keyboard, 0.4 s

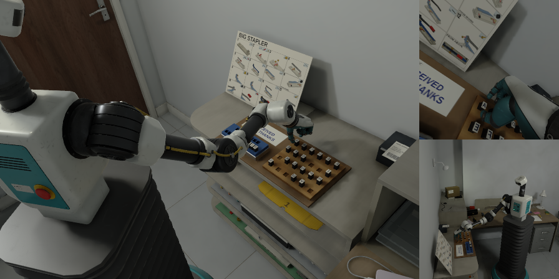R 201 905 954, 0 100 -1, 78 0 63, 17, tips 15 24 124, 15 70 125, 6 43 74, -10 41 65, -21 39 59. Base. Camera 965, -10 67 74, 99 15 0

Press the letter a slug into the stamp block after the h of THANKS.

> f16 x8 thumb 0 6 0 index 0 -5 0
